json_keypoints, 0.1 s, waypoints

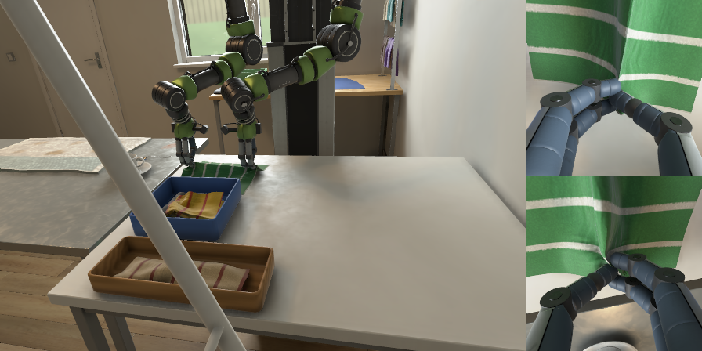R 265 -350 44, 12 0 -99, 99 -8 12, 0, tips 0 -5 144, 12 5 147, -12 -1 144. L 280 -137 44, 11 0 -99, -99 8 -11, 0, tips 0 4 141, 12 -2 142, -12 -2 146. Base. Camera 1213 123 451, -88 -21 -42, -20 98 -7
{"right": {"points": [251.4, -349.7, 163.3, 255.4, -349.2, 43.0, 275.2, -350.7, 45.3], "thumb": [0.0, -5.0, 144.3], "index": [11.5, 4.6, 146.6], "middle": [-11.5, -0.6, 143.7]}, "left": {"points": [267.4, -136.2, 163.5, 270.4, -136.0, 43.1, 290.2, -137.5, 45.2], "thumb": [0.0, 3.6, 140.8], "index": [11.5, -2.0, 142.5], "middle": [-11.5, -1.8, 145.5]}, "base": [0.0, 0.0, 0.000]}

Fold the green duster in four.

{"right": {"points": [253.5, -342.9, 172.1, 261.6, -342.1, 51.9, 281.4, -343.7, 54.9], "thumb": [0.0, 17.9, 130.5], "index": [11.5, -15.4, 136.3], "middle": [-11.5, -13.5, 136.2]}, "left": {"points": [268.6, -129.9, 172.3, 276.8, -129.0, 52.2, 296.5, -130.3, 55.2], "thumb": [0.0, -10.6, 132.0], "index": [11.5, 6.6, 138.0], "middle": [-11.5, 15.1, 136.1]}, "base": [0.0, 0.8, 0.000]}
